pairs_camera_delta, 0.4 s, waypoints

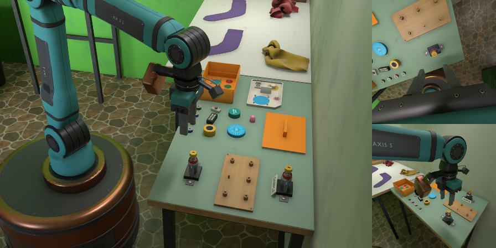R 5 2 1059, 0 80 59, -38 55 -74, 45. Camera 804, 0 -80 -60

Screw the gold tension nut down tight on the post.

position x=-8 y=-23 z=-8 rotation rx=+0.4 ry=-0.1 rz=+0.5
